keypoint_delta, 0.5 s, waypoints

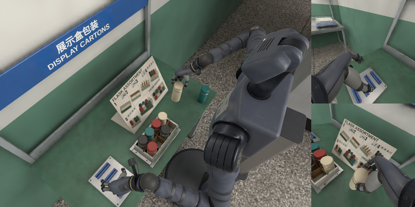R 179 969 745, -10 95 -29, -95 0 33, 33, tips 16 14 125, 15 79 126, 6 45 63, -10 41 57, -22 41 51. L -154 972 213, -37 77 53, 82 0 58, 86, tips 15 3 124, 24 -97 126, 7 -97 125, -10 -40 66, -22 -39 60. Base. Camera 2024, 3 85 53, 100 -4 0

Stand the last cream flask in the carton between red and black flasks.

R443440404498500508525500485t501521496i502479496m500501499r499501499l500500500 L500500500496500497504500503t500500500i500500500m500500500r500500500l500500500 B500500500
